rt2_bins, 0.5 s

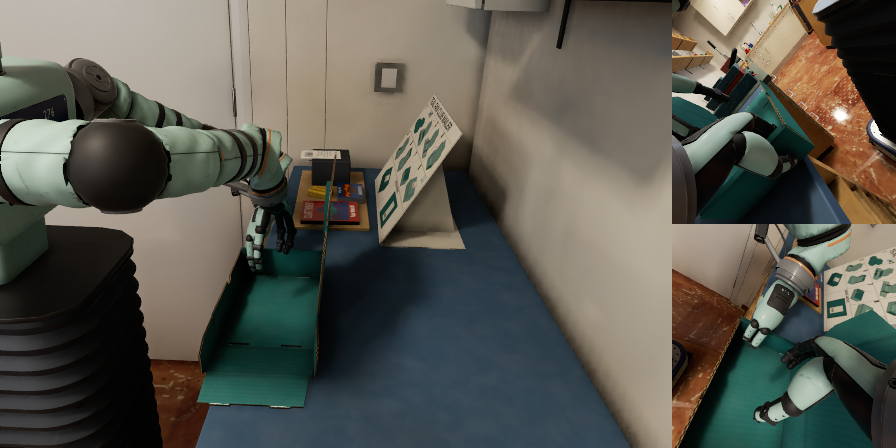R 456 18 963, -11 -22 -97, 41 88 -25, 65, tips 13 -2 104, 18 76 105, 3 76 105. L 414 105 885, 0 -7 -100, 3 100 -7, 4, tips 13 -34 103, 18 -51 105, 4 -51 104. Base. Camera 578 -764 1382, -1 91 -42, 100 2 2

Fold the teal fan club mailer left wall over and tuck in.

0 139 159 124 124 132 193 59 129 130 128 128 129 128 128 129 128 128 128 128 128 128 128 254 128 129 129 128 127 128 128 127 128 128 128 128
